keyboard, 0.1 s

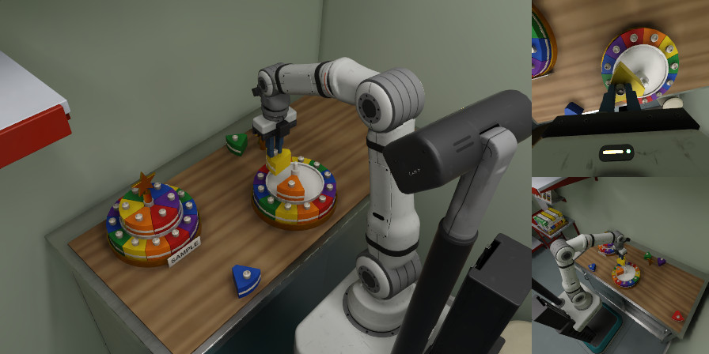R 24 825 998, 0 100 1, 80 -1 60, 18. Base. Camera 1941, 0 68 73, 100 0 0

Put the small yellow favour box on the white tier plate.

> f9 w1 x3
